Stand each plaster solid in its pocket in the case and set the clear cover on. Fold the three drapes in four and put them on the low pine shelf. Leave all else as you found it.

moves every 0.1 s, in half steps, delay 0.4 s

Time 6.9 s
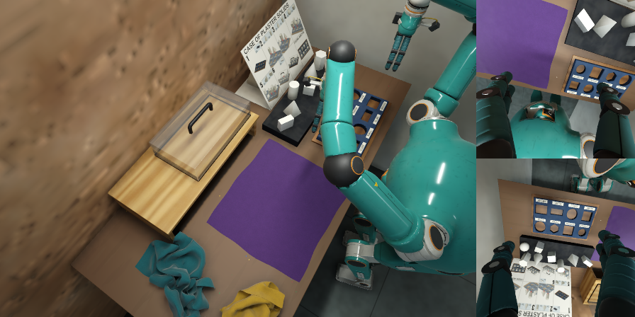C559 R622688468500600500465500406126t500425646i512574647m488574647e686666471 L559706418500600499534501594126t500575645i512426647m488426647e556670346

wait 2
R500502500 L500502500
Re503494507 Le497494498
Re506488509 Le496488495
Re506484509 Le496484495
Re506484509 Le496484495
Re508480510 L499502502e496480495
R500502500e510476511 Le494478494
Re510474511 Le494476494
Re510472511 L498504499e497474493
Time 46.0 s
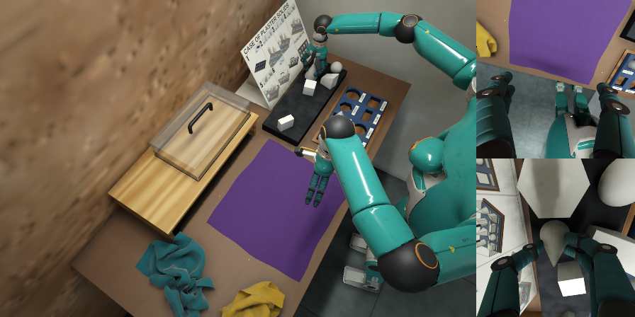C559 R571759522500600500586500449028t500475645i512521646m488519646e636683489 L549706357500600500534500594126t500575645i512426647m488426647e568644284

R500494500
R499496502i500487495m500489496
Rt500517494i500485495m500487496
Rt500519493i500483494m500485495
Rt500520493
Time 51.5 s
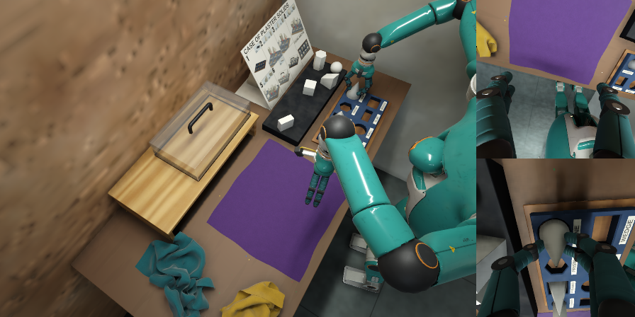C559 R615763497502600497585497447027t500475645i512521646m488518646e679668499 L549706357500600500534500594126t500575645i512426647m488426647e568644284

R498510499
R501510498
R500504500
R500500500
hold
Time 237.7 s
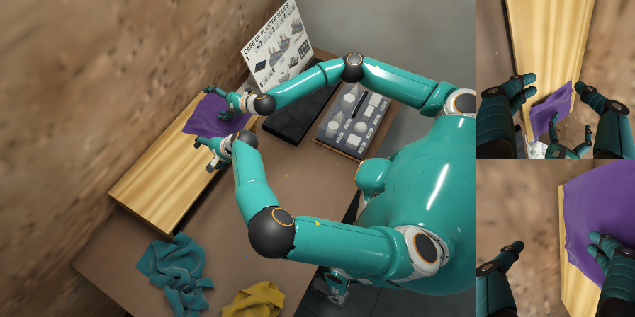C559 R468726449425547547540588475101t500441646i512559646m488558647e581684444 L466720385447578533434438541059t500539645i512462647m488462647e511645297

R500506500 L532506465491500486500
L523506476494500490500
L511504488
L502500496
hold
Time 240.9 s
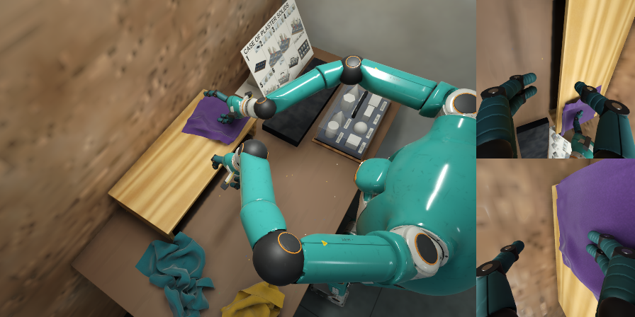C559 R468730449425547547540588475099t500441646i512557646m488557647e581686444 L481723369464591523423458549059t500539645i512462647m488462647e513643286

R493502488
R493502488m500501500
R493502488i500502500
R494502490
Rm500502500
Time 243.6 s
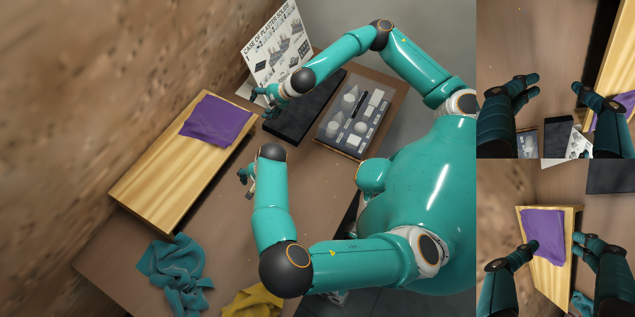C559 R512718437453583529571555456051t500465646i512533647m488533647e600666462 L504724357483598510417480552049t500534645i512467646m488467646e516641281

R582510495485500476500 L523510492495500492500
R582510495488500477500e541492517 L523512492494500490500
R581510496488500477500e541492517 L522510491494500490500
R577508498486500478500e540498515 L521508492495500492500
R563508498489500483500e534500512 L516508495497500495500
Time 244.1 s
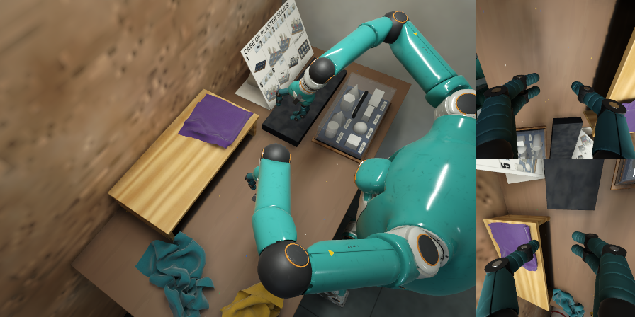C559 R535720435471594518580534450050t500466646i512533647m488533647e612665468 L511726355491599506416490553049t500534645i512467646m488467646e515641281

R541504498493500488500 L512504497498500497500
R521504499
hold
hold
hold
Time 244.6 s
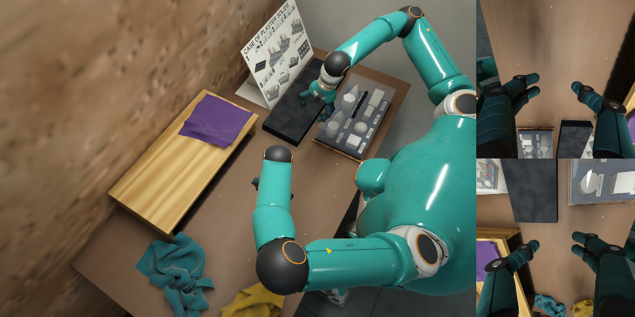C559 R556722433489599506584512447050t500466646i512533647m488533647e623664473 L517729353499600501415499553049t500534645i512467646m488467646e515642282

B500501500
B499504500
B498509500
R498500497 B497513500
B497517500
B496520500
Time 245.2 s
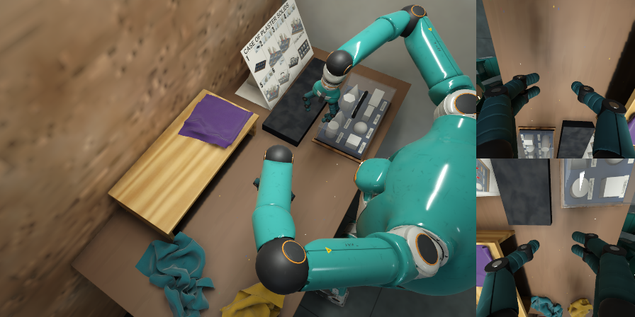C559 R559722433492600504584509447050t500466646i512533647m488533647e624664473 L518729352500600500415500553049t500534645i512467646m488467646e514642282

B495524500
B494527499
B494529499
B494531500
B493534500
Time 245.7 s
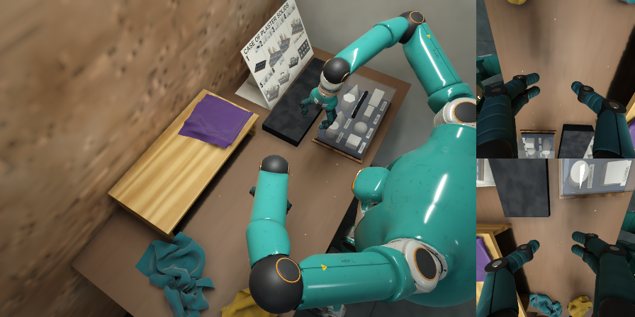C559 R556723424492600504584509447050t500466646i512533647m488533647e621664466 L514729344500600500415500553049t500534645i512467646m488467646e512642275

B492536500
B492536500
B492537500
B493537499
B493538499
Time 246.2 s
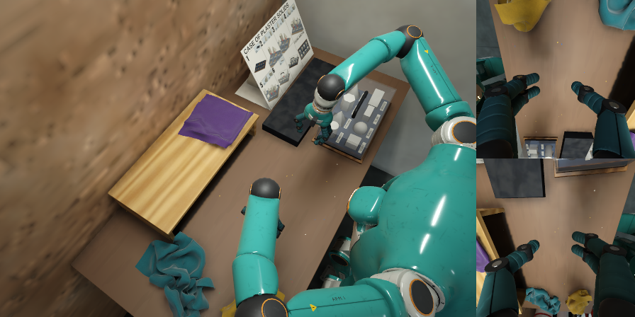C559 R550723408492600504584509447050t500466646i512533647m488533647e616664450 L508729327500600500415500553049t500534645i512467646m488467646e506642259

B492537500
B492536500
B493534500
R501500502 B494532500
B494529500
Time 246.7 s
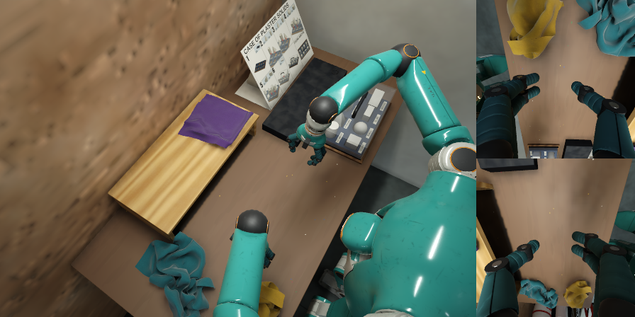C559 R542723388492600504584509447050t500466646i512533647m488533647e608664430 L501729308500600500415500553049t500534645i512467646m488467646e498642240

B494527499
B495524499
B496521500
B496518500
B497514500
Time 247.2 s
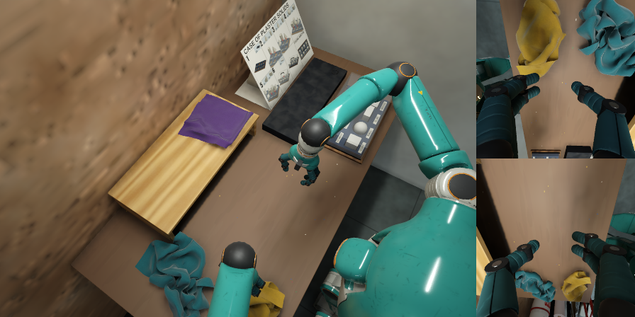C559 R536723372493600504584509447050t500466646i512533647m488533647e602664412 L495729292500600500415500553049t500534645i512467646m488467646e491642222

B498510500
B499505500
L501500502
hold
hold
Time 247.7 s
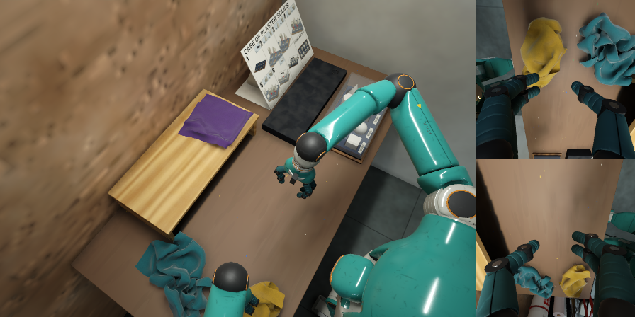C559 R532722361493600505584509447050t500466646i512533647m488533647e598664402 L491729281500600500415500553049t500534645i512467646m488467646e487642212

hold
hold
hold
hold
L506504501500508500500t500503500i500497500m500497500
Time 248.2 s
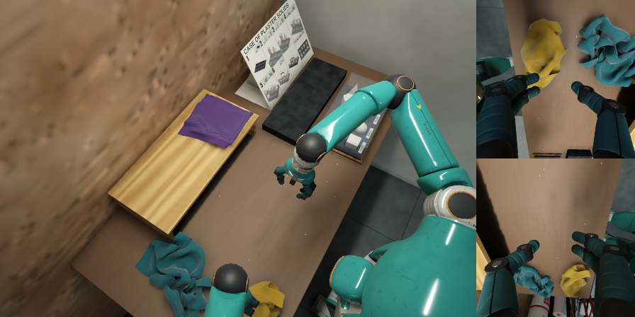C559 R532723361492600504584509447050t500466646i512533647m488533647e598664400 L491729280500600500415500553049t500534645i512467646m488467646e487642210

L510508501500516500500
L515512502500522500500
L519514504500528500500
L521516503500532500500t500501500
L521518503500534500500
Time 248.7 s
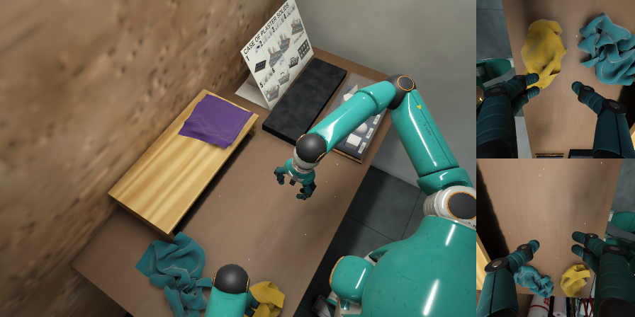C559 R532723361492600504584509447050t500466646i512533647m488533647e598664400 L491729280500600500417500555050t500534645i512467646m488467646e487642211

L521518503500534500500
L521516503500534500500
L521516503500532500500
L521516503500532500500e498500515
L521516503500532500500
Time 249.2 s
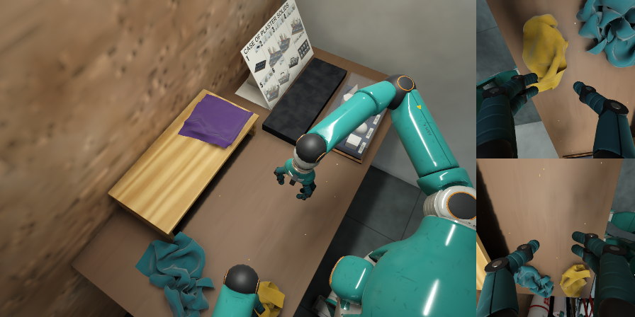C559 R532723361492600504584509447050t500466646i512533647m488533647e598664400 L497734281500600500437500578055t500537645i512464646m488465646e485644213

L521516503500532500500
L523518502500532500500
L521516503500534500500
L521516503500532500500
L523516502500532500500
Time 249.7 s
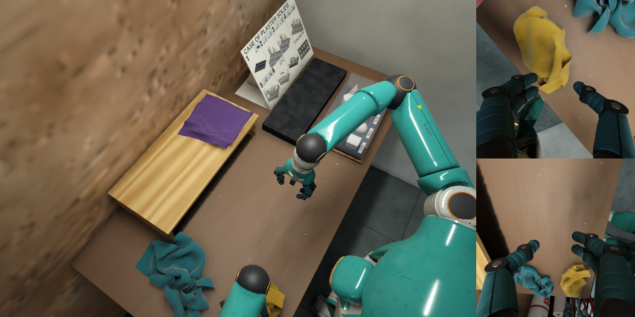C559 R532722361492600504584509447050t500466646i512533647m488533647e598664400 L503738282500600500464500593055t500537645i512464646m488465646e484645217

L521516503500532500500
L519516504500532500500
L521518503500534500500e498504523
L523516502500534500500
L521516503500532500500
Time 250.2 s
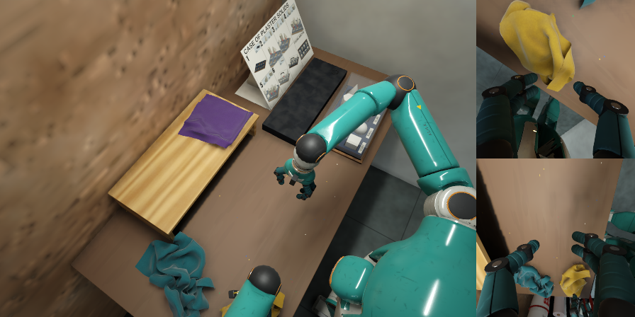C559 R532723361492600504584509447050t500466646i512533647m488533647e598664400 L509743283500600500495500600055t500537645i512464646m488465646e483648221

L521516503500532500500
L521516503500532500500
L521516503500532500500
L519518504500532500500
L518520503500532500500e500508526
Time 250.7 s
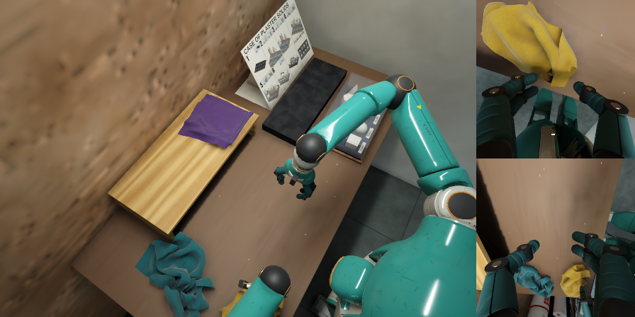C559 R532722361492600504584509447050t500466646i512533647m488533647e598664400 L515747283500600500527500596055t500537645i512464646m488465646e482650227

L515528502500526500500
L514536503500520500500
L508550502
L503558501
L500552500
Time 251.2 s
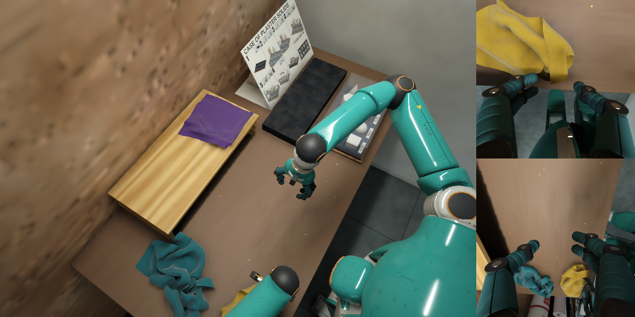C559 R532723361493600504584509447050t500466646i512533647m488533647e598664400 L520753284500600500555500584055t500537645i512464646m488465646e481653234

L500536500
L500518500
L500506500
hold
hold
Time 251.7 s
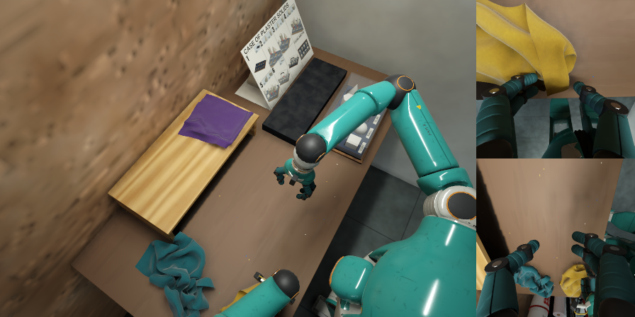C559 R532723361492600504584509447050t500466646i512533647m488533647e598664400 L522766285501600500560500580055t500537645i512464646m488465646e479663240

L500502500t500496500i500504500m500504500
L500506500t500495500i500505500m500505500
L500506500t500495500
Lt500495500i500505500m500505500
Lt500495500i500505500m500505500
Lt500495500i500505500m500505500
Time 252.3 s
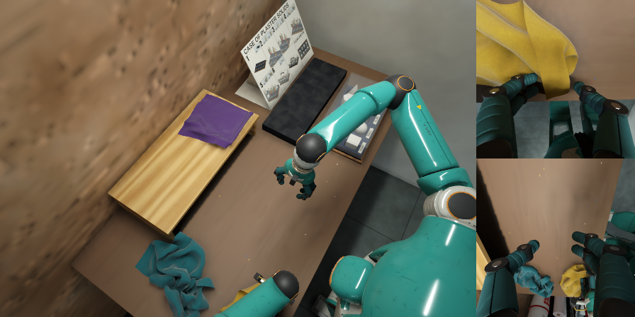C559 R532722361492600504584509447050t500466646i512533647m488533647e598664400 L522768285500600500560500580054t500536645i512465646m488465646e479665241

Lt500495500i500505500m500505500
Lt500495500i500505500m500505500
Lt500495500i500505500m500505500
Lt500495500i500505500m500505500
Lt500495500i500505500m500504500
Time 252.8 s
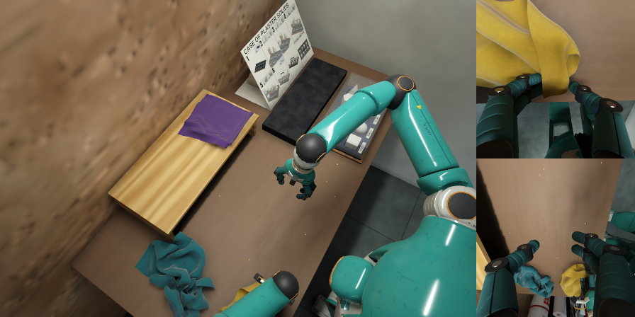C559 R532723361492600504584509447050t500466646i512533647m488533647e598664400 L522768285500600500560500580039t500529646i512472646m488473646e479666241

Lt500495500i500505500m500505500
Lt500495500i500505500m500504500
Lt500495500i500505500m500504500
Lt500495500i500505500m500505500
Lt500495500i500505500
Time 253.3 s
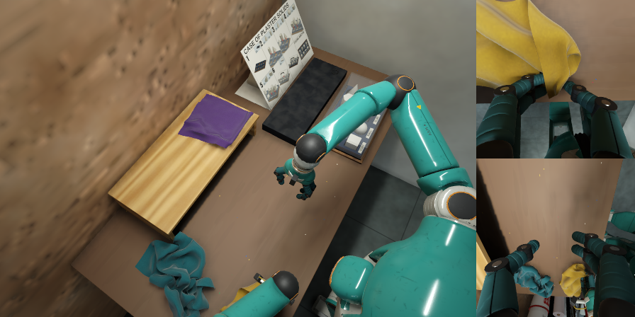C559 R532723361492600504584509447050t500466646i512533647m488533647e598664400 L522768285500600500560500580024t500521645i512479646m488480646e479666241

Lt500495500i500505500m500505500
Lt500495500i500505500m500505500
Lt500495500i500505500m500505500
Lt500495500i500505500m500505500
Lt500495500i500505500m500505500
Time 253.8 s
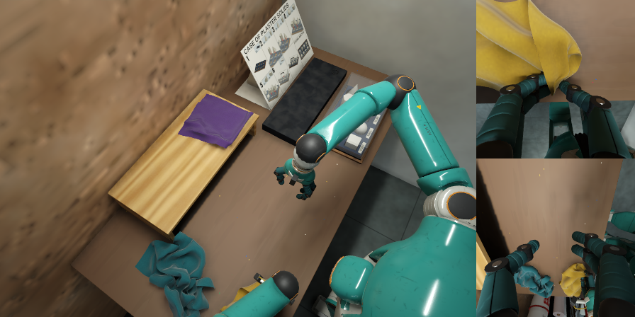C559 R532723361492600504584509447050t500466646i512533647m488533647e598664400 L522768285500600500560500580010t500514645i512486647m488486646e479666241

Lt500494500i500506500m500506500
Lt500498499i500507499m500507499
Li500509499m500508499
Lt500494498i500505498m500505498
Lt500483492i500511494m500511494
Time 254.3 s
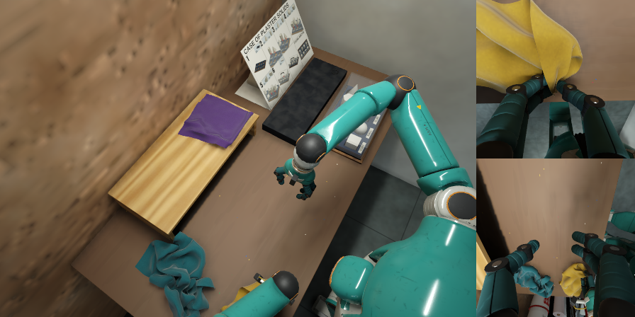C559 R532723361492600504584509447050t500466646i512533647m488533647e598664400 L522768285500600500560500580000t500508647i512491648m488491648e479666241

Lt500475487i500517490m500516491
Lt500472483i500523487m500518490
L500498500m500514492
L497490502e503484501
L495478503
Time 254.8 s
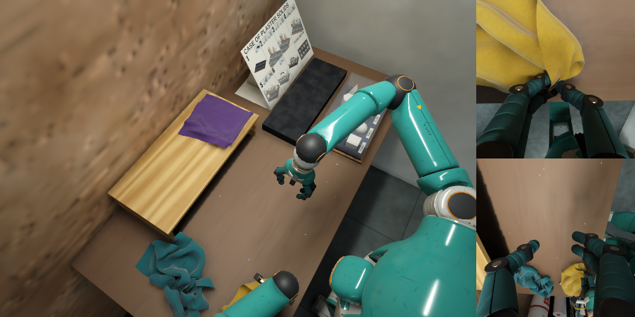C559 R532723361492600504584509447050t500466646i512533647m488533647e598664400 L522768285500600500560500580000t500505646i512493648m488499645e479666241

L493468504
L492462505
L487460506
L487460506
L487460509501502502500
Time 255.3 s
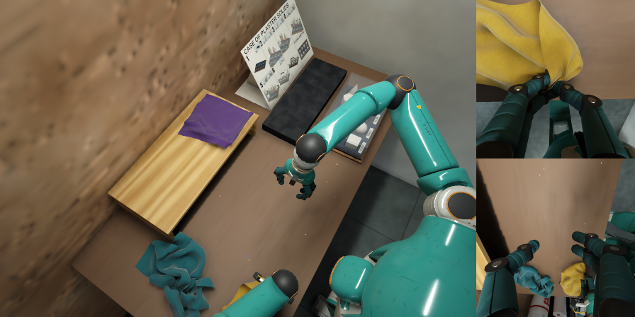C559 R532723361492600504584509447050t500466646i512533647m488533647e598664400 L521765285500600500560500580000t500504645i512492648m488501644e479663241

L485460510503502505500
L482462509505500508500e511466488
L480464510506500510500e511466488
L479466511506500510500e509476487
L479466511504500510500
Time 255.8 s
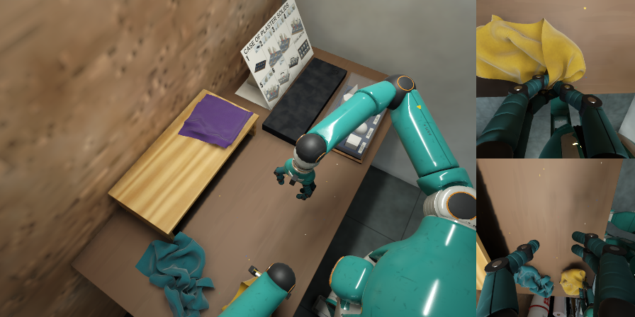C559 R532723361492600504584509447050t500466646i512533647m488533647e598664400 L517754287499600501561500579000t500504645i512492648m488501644e481655236

L479466511505500511500
L480468510506500510500
L484474508504500507500
L489482505503500505500t500476485
L495492503
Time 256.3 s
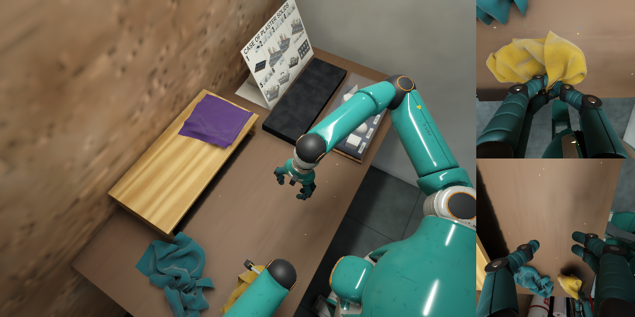C559 R532723361493600504584509447050t500466646i512533647m488533647e597664400 L511744290490599506561501579000t500504645i512492648m488501644e483648232

L498498501
hold
hold
hold
hold
